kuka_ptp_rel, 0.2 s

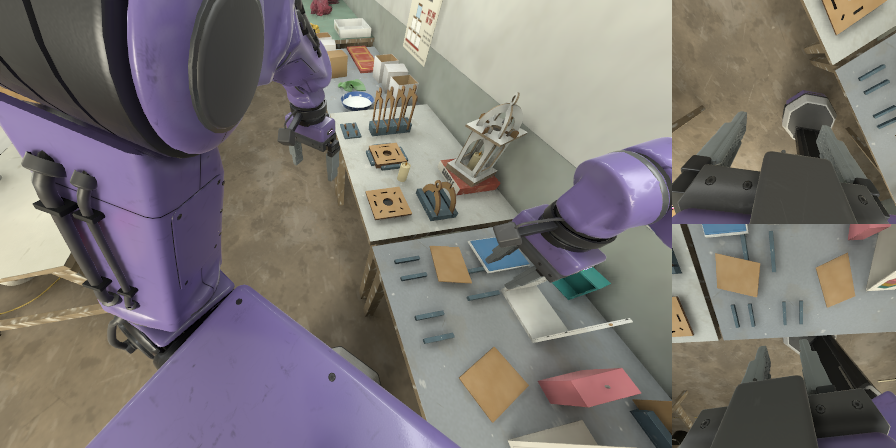R joints 135 40 64 115 92 98 -107, 416 -120 316, 0 1 -100, -63 -78 -1, 40. L joints 166 -16 -22 112 43 -74 -9, 440 322 327, 0 0 -100, 0 -100 0, 94. Torso joints 742. Base. Camera 111 40 688, 48 32 -81, 55 -83 0

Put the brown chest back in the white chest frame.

R: PTP_REL {A1 2.71, A2 8.40, A3 -5.58, A4 2.89, A5 -4.49, A6 1.68, A7 3.84}
L: PTP_REL {A1 -0.07, A2 0.06, A3 -0.04, A4 -0.05, A5 -0.02, A6 0.01, A7 -0.03}
